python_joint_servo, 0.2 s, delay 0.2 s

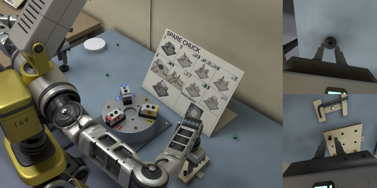R joints 110 83 -125 114 -94 75 21, 354 -393 72, 0 -1 -100, -17 99 -1, 29. L joints 100 104 -115 119 -100 78 -154, 272 455 58, 0 0 -100, 16 -99 0, 34. Torso joints 414. Base. Camera -145 -853 1032, 41 61 -68, 82 -57 -1
right.servo_j([1.927, 1.448, -2.186, 1.982, -1.644, 1.314, 0.365])
right.gripper.move(0.029)
left.servo_j([1.747, 1.816, -2.007, 2.078, -1.743, 1.365, -2.688])
left.gripper.move(0.034)
torso.move(0.414)
base.move(0.000, 0.000, 0.000)

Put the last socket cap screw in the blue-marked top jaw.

right.servo_j([1.865, 1.412, -2.206, 1.944, -1.654, 1.236, 0.364])
